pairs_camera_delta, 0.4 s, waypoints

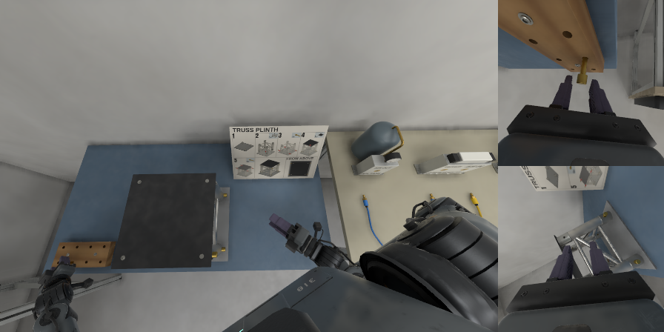R 90 200 639, -76 -45 46, 7 66 75, 34. L -763 398 707, -69 -13 71, -48 81 -32, 34. Base. Camera 1632, 0 -36 -93

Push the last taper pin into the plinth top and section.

R: position x=+0 y=+0 z=+0 | L: position x=+0 y=+1 z=+1 rotation rx=-0.1 ry=+0.0 rz=-0.1 | base forward=+0 left=+0 turn_left=+0.0
